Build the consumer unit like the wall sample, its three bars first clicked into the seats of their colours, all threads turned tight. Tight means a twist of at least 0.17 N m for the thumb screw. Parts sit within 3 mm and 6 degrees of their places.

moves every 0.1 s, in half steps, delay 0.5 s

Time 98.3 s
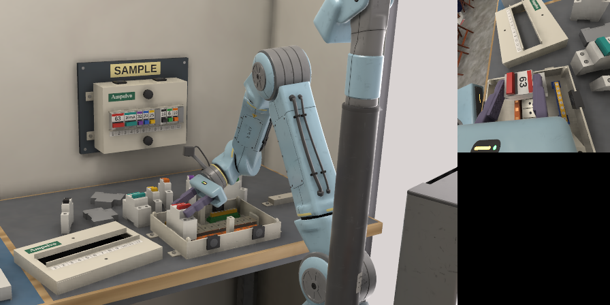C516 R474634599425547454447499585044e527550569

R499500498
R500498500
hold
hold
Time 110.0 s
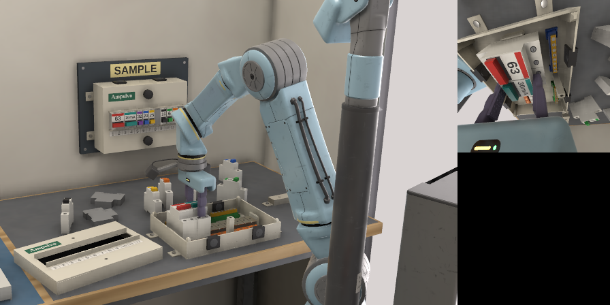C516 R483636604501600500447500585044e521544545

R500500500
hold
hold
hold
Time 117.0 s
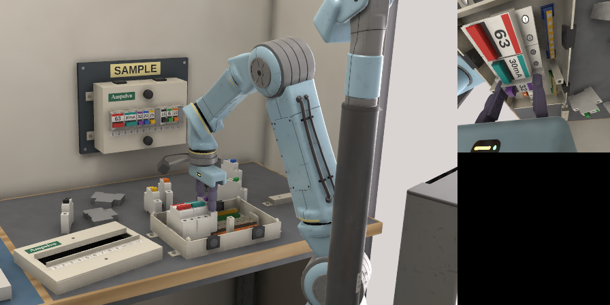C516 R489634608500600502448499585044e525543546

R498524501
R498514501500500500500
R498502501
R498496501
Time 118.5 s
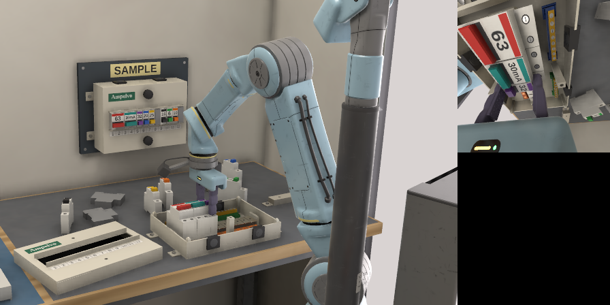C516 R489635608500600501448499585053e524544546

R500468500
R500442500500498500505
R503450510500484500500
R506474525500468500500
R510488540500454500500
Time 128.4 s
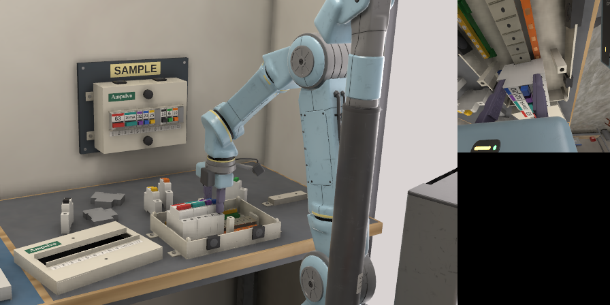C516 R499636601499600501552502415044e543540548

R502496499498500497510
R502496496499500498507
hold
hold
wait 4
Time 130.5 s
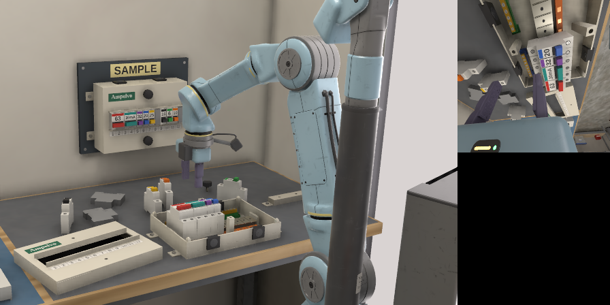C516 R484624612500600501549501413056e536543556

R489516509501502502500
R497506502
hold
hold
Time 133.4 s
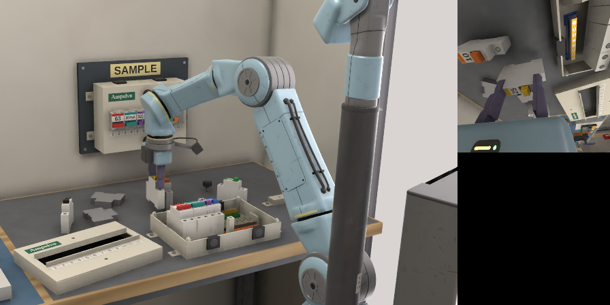C516 R464630627500600501546500411044e519555574

R581456456500498500500
R586480453500496500500
R588504452
R586524453499498498500
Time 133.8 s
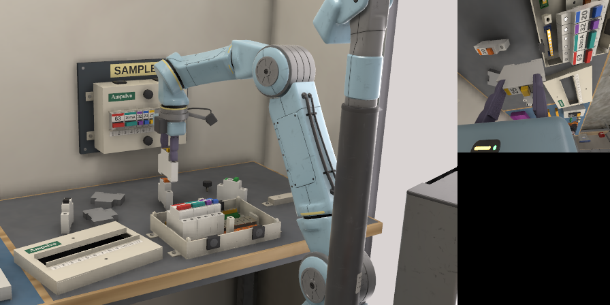C516 R474609621500600501548501413044e531546562

R568554461499496498500
R547576474
R525586487
R511586496
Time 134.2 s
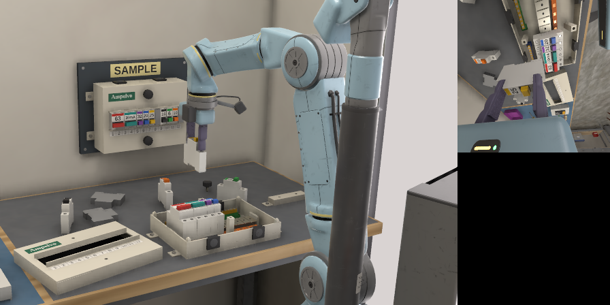C516 R493603610500600501550501414044e543540547

R502572499
R500548500
R500524500
hold
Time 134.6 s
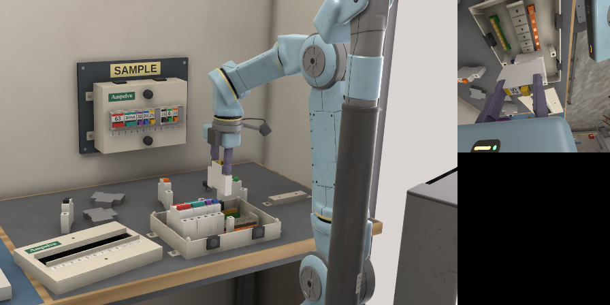C516 R504618604500600500552500415044e547539541

hold
hold
R495512499501498502500
R492526498
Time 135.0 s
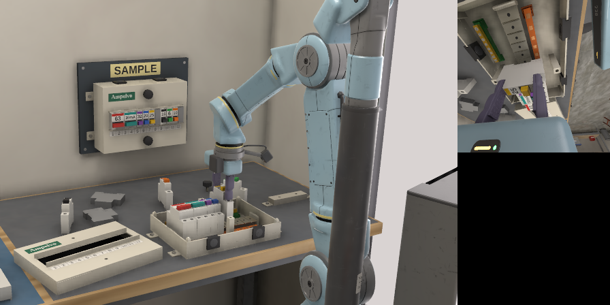C516 R504630604500600500552500415044e545539545

R493528497
R499522498
R500518500
R500518500
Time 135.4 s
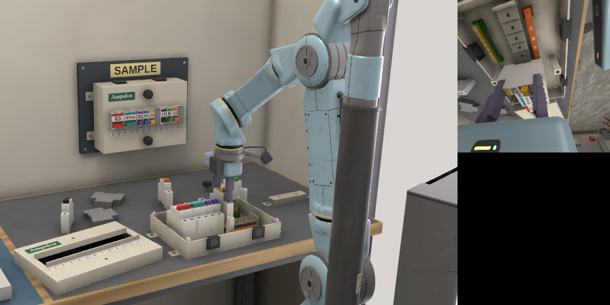C516 R504630604500600501552500415044e545539545

R500522500
R498528501
R498528501
R500526500
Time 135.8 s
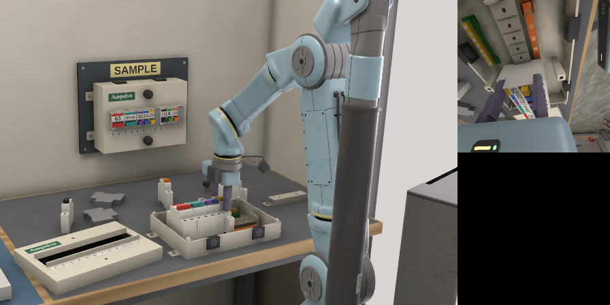C516 R503636604500600501553501415044e543540548

R500514500
R500502500
R500498500
R500496500
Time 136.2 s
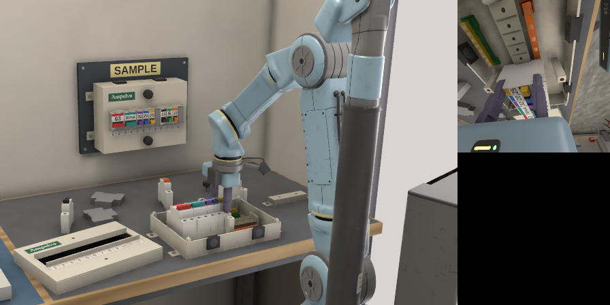C516 R503636604499600502553502415044e543540548

R500494500
hold
hold
R501494497497500499510
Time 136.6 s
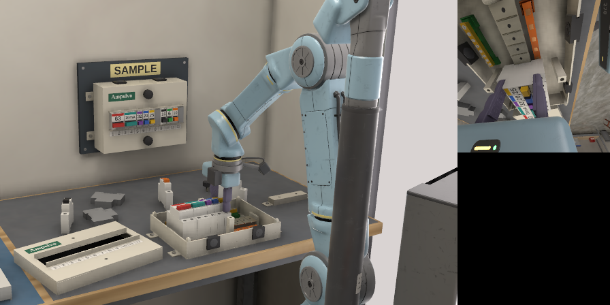C516 R503636604499600502553502415044e543540548

R501494497499500498507
hold
hold
R502502499498500501500
R502502499
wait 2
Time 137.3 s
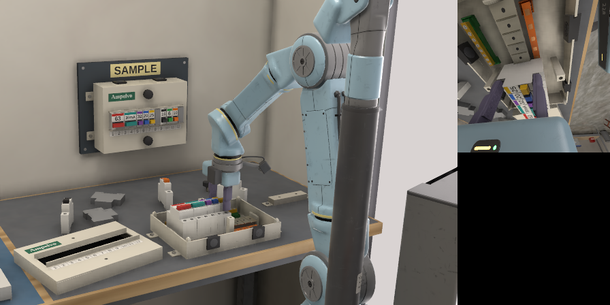C516 R503635603500600502553502415051e544540547

R500468500
R494442501500500500505
R466450506497500507500
R432476515489500513500
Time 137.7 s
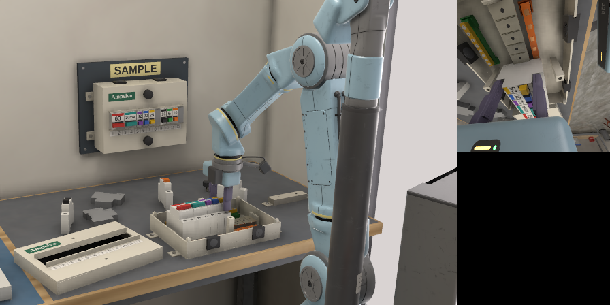C516 R503635603499600501553501415051e544540547

R410490521487500517500
R406494522488500519500
R402496524489500521500
R401498525487500522500
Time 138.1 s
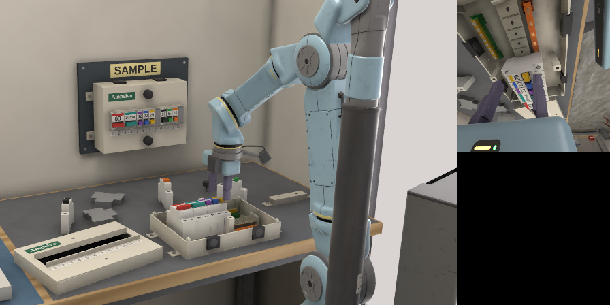C516 R500627604497600500553502415056e545539545

R402500524486500520500
R401502522486500520500
R401504522489502521500
R402510524489502521500
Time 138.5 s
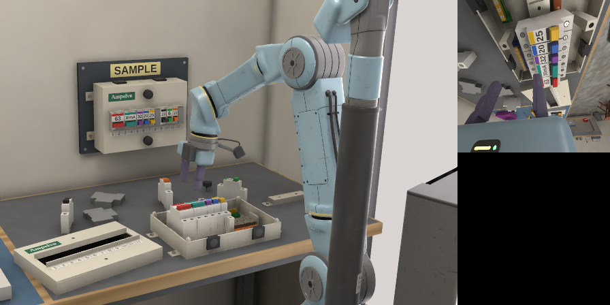C516 R483625608486599492553501415056e539542553

R405522525487500522500
R413536522486500520500
R430550516488502519500
R449560512490502518500
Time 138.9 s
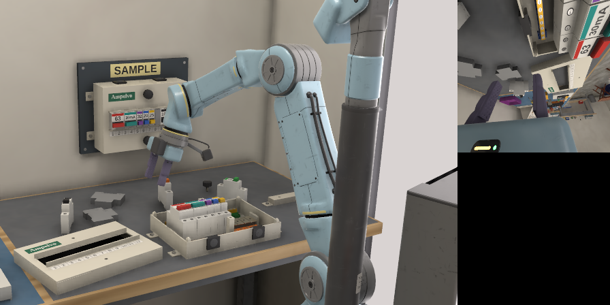C516 R459625614470594482553501415056e529550569

R475556508494502513500
R490544503495500508500
R498522501498500504500
R501510502
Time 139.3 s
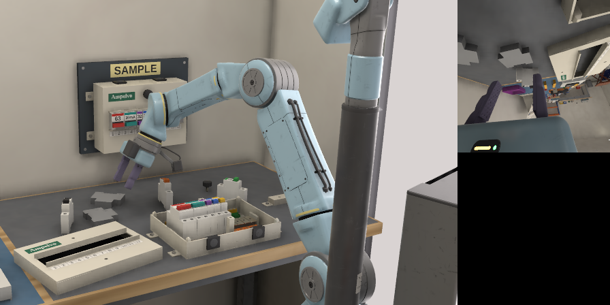C516 R441632618457586474553500415056e520560581

hold
hold
R500516500
R501532502503500501500
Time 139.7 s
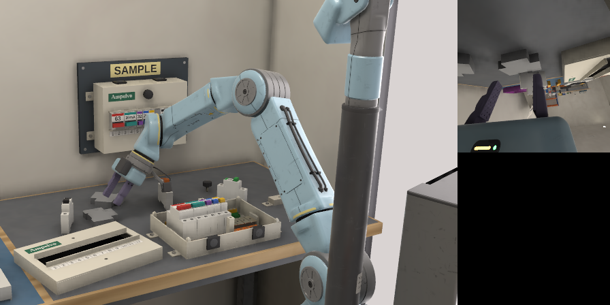C516 R437642619451582470552500415056e519565588

R499538503
R499530503
R500524500
R500516500500500500482
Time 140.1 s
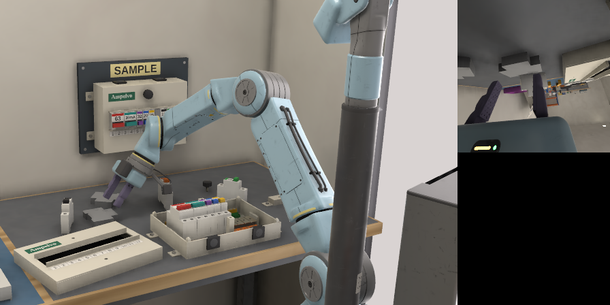C516 R437643619451582471552501415056e519565588

R499510503
R498504504
hold
hold
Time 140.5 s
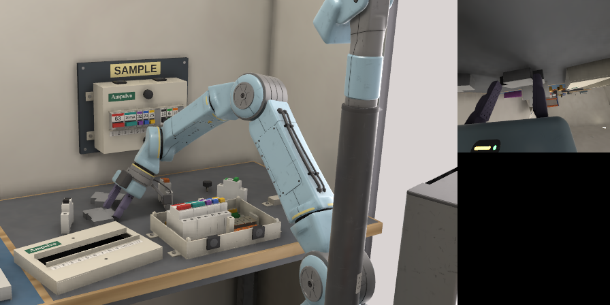C516 R437650620451582471552501415056e518568590

hold
R500500500500500500491
hold
hold
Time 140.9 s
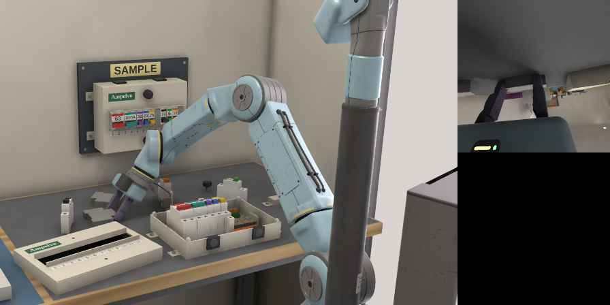C516 R437651620451582471552502415044e517568591

R500492500
R500482500497502499500
R506470499491512496500
R512462500481526492500
R518448499473538490500
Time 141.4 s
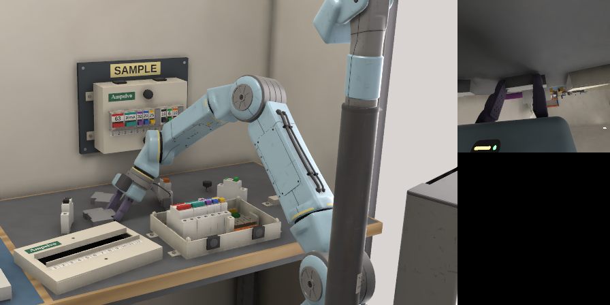C516 R437651620451582471552502415044e517568591

R522438498467548487500
R526432496463552485500
R526430496460552484500
R528432497460550484500
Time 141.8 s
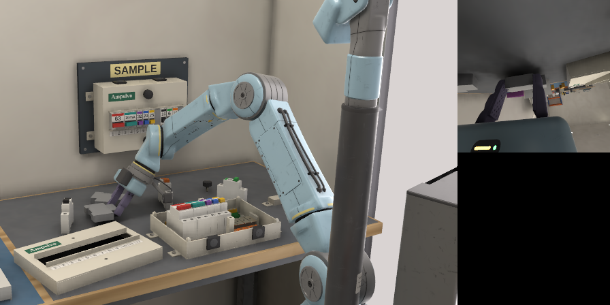C516 R438645620450582470544494410044e519566589

R533434497459550483500
R536438497459550483500
R538438498457550484500
R543440498456550482500
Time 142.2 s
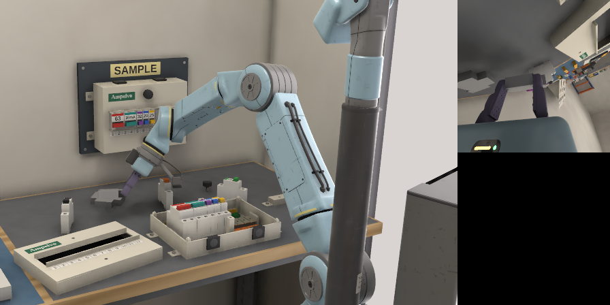C516 R443631619446578468506466406044e523559582

R547444497456548482500
R552450497458546481500
R556454496456546482500
R561464496455546480500
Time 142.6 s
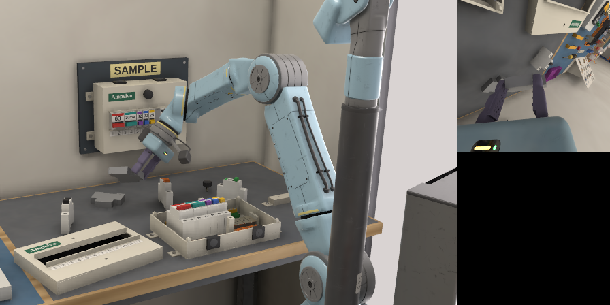C516 R451617619443575466467441426044e527553575

R566472497455546480500
R569482498454544481500
R571492497453544480500
R572500496453544480500
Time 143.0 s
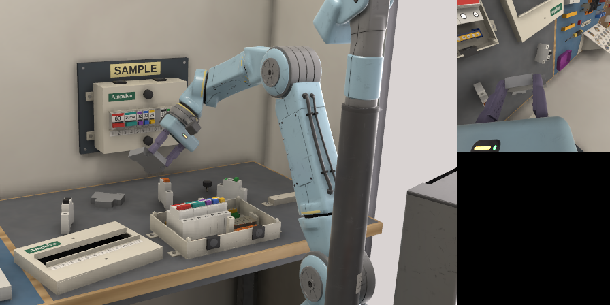C516 R462606618439571464438429466044e533548568

R572506496453544480500
R572514499453542480500
R569524498452540478500
R562534498452538478500
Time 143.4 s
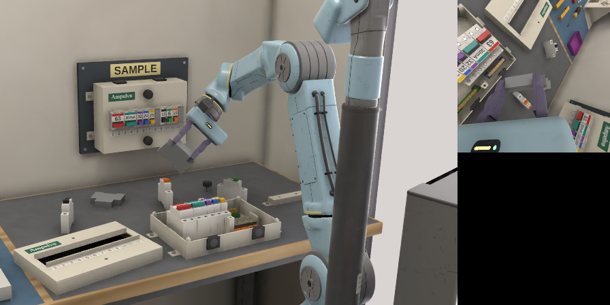C516 R477601617436567461424436514044e539545564

R550544498452538478500
R532550499457534479500
R517550501466528483500
R505558501478518490500
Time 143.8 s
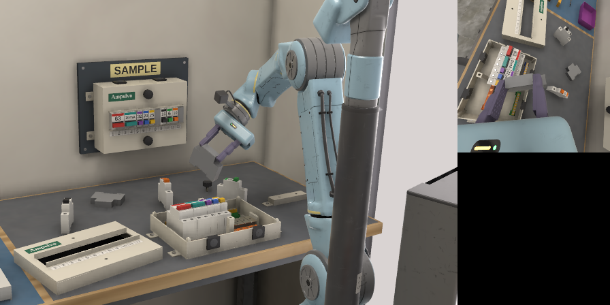C516 R493604616433562460429461558044e543544562

R503568501488508496500e478516534
R501564502496502498500
R500550500
R502528499
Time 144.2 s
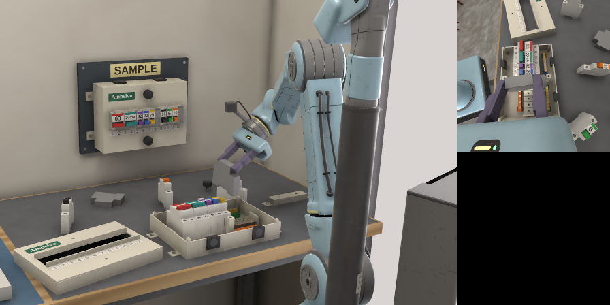C516 R501614616431559458444493583044e543545566

R500508500
R500500500
hold
R500502500
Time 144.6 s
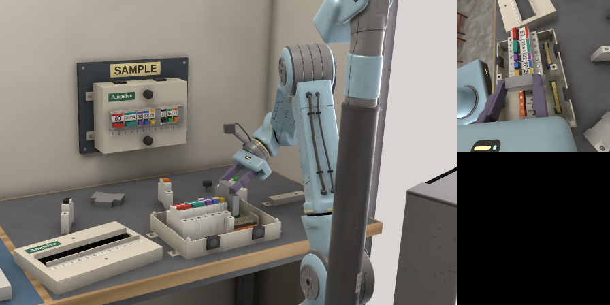C516 R501626616431558457447499585044e540548571

R499510498498502501500
R497520495
R498522497
R499518498
R500514500
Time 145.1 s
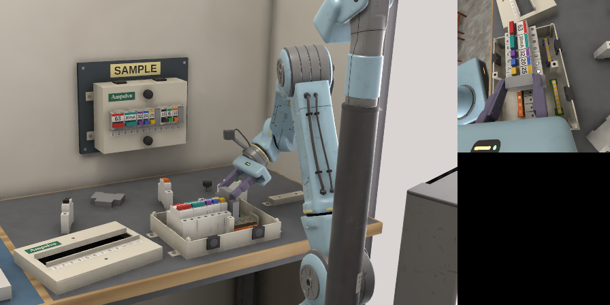C516 R501629616431558457447499585044e539549573

R499514498
R500514500
R500516500
hold
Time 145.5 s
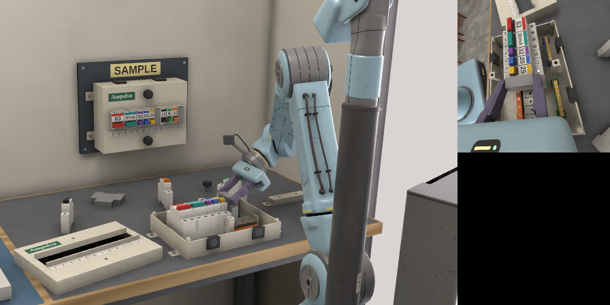C516 R500632615430557457448499585044e538550575

hold
R499506503
R499498503
R499494503
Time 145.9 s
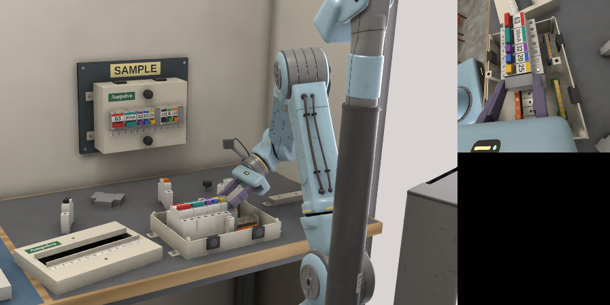C516 R500634614430557457448499585044e538551576

R500492504
hold
hold
hold
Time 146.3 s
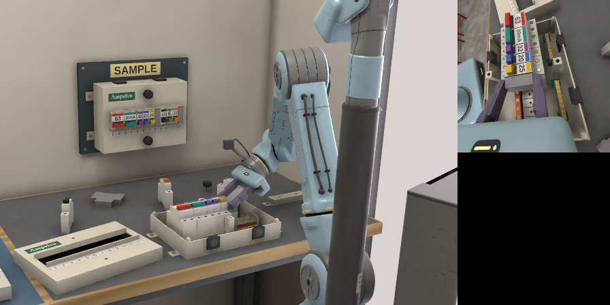C516 R500634614430557457448499585044e538551576

R499492505500500500510
R500492507500500500507
hold
hold
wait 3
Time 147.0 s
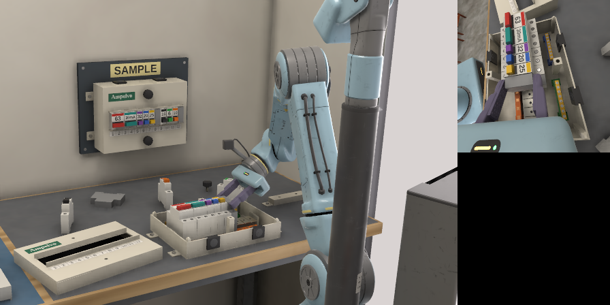C516 R500634615430557458448499585047e538550575

R499480498
R495462499499500498506
R473462498502502492500
R446476500505504481500
R417486498507508473500
R401494499506510468500
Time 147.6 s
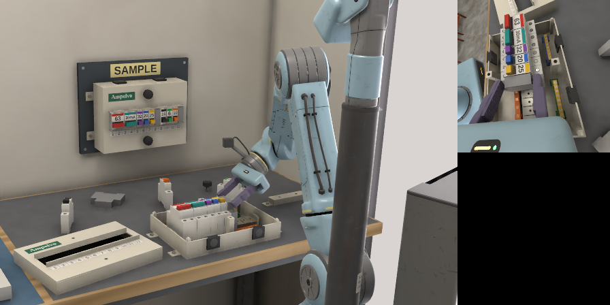C516 R500633615430557457448499585051e538550574

R393498497507512465500
R393500497508512467500
R391500498510514466500
R392502500511514468500
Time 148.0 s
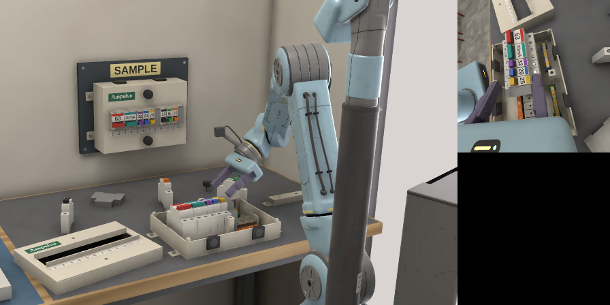C516 R492626615435565460450503586057e534547567

R396500497511514468500
R397500499511514468500
R394500498512516469500
R397502499513516471500
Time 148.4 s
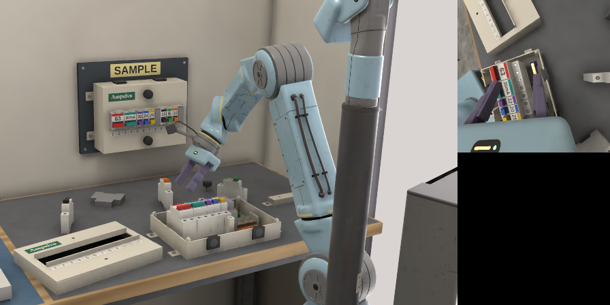C516 R469625615450581469459509591057e522549562

R398500498514514473500
R402502501514514473500
R418502500512514477500
R430504500512512481500
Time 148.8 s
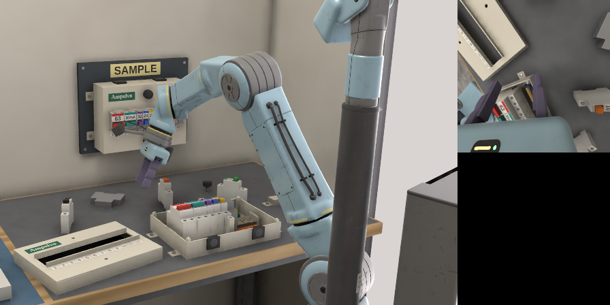C516 R446625615469593481471510595057e505557560

R440506501511510484500
R451514499509506488500
R463524501507506491500
R480518502504504495500
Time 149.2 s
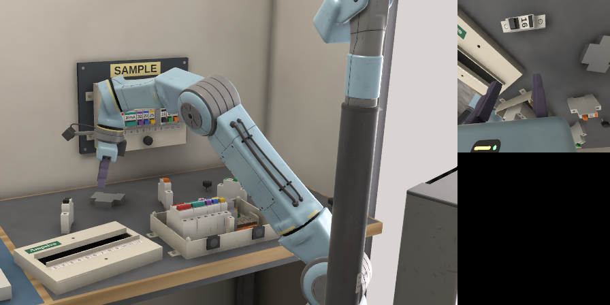C516 R424625615488599493484505599057e486572561

hold
hold
hold
R499520498
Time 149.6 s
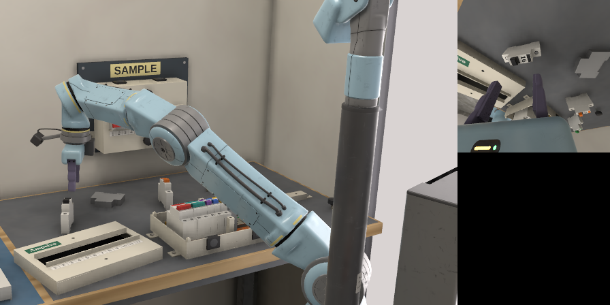C516 R412627614499600500491500600057e476586564

R498538497500498500500
R498542497
R500536500
R501526502
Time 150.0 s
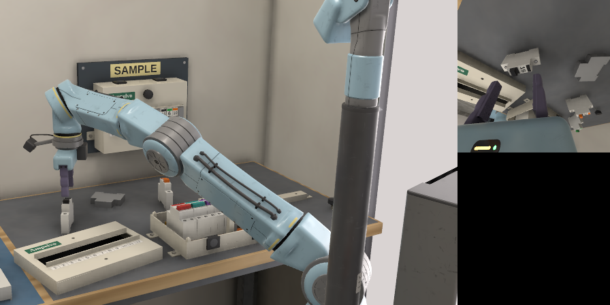C516 R411629615500600502492498600057e475588565

R500518500500500500481
R499510498
R501504497
R501500497
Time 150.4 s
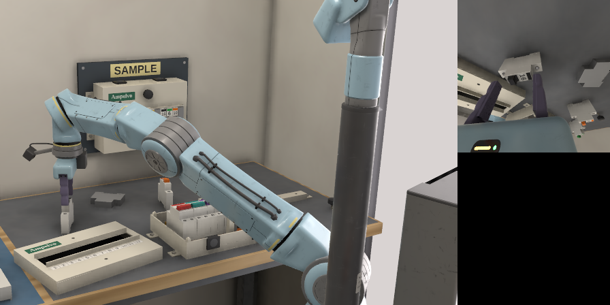C516 R410636614500600502491498600057e474588563

hold
hold
hold
R500498500500500500490
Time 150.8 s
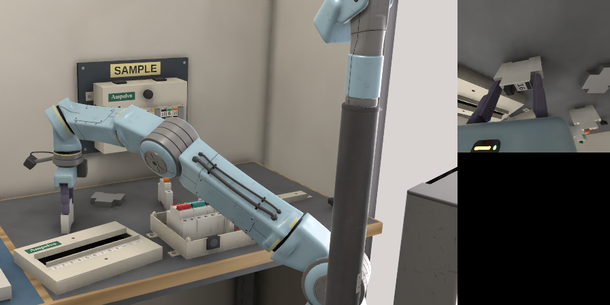C516 R410640614500600502491499600045e474588562

hold
hold
R500500500
hold
R500496500
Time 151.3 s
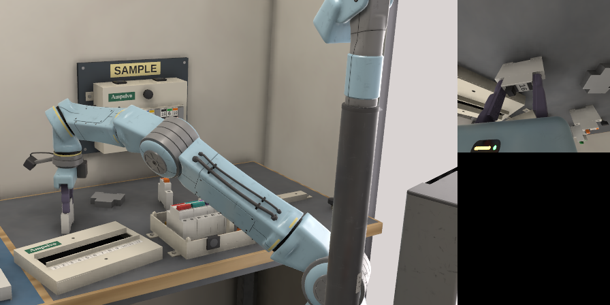C516 R410640614500600502491498600044e474588562

R500488500
R504470500500498500500
R513450499500496500500
R526426501500492500500
R540404501500488500500
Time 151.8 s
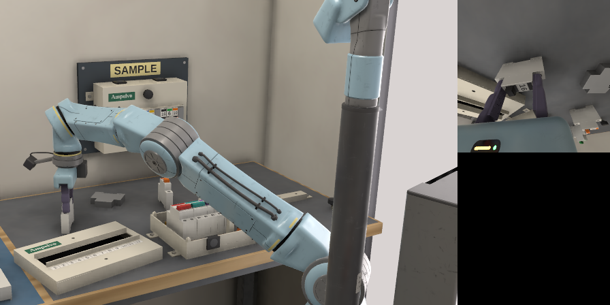C516 R410639614500600502491498600044e474588562

R558394503500486500500
R572398503499486498500
R589414505499486498500
R604434505500486500500
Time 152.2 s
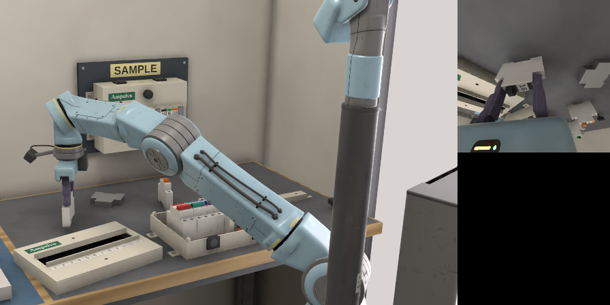C516 R412632614500600502489498599044e477584562

R614454504500486500500
R622476506499486498500
R628492507499486498500
R628498507500486500500
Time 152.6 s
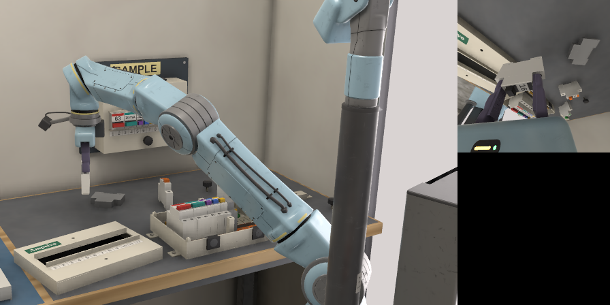C516 R423612614500600502480498598044e484574561

R627500505500486500500
R630502506499488498500
R626506508499488498500
R623514507500486500500
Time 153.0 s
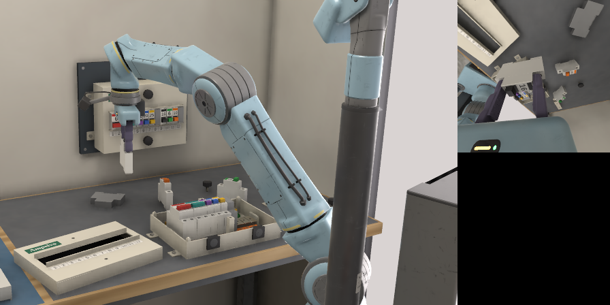C516 R448602616500600502470499595044e502556554

R616534507500486500500
R602560506499486498500
R573584505499490498500
R536594502500494500500
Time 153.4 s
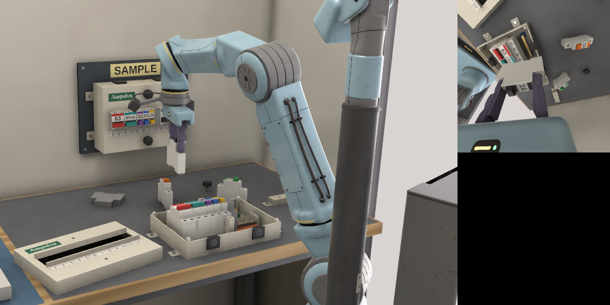C516 R479602617500600501459499591044e525544547

R510588501
R501566502
R500540500
R500516500
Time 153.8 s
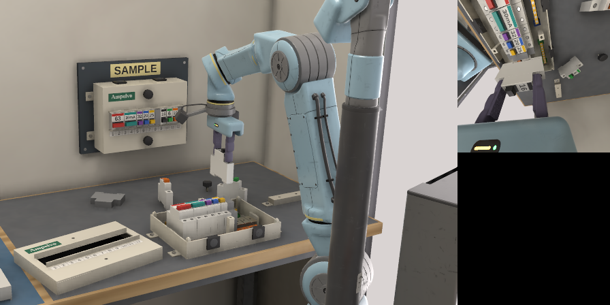C516 R503612618500600501449499586044e535541546

hold
hold
hold
R498512497499498498500
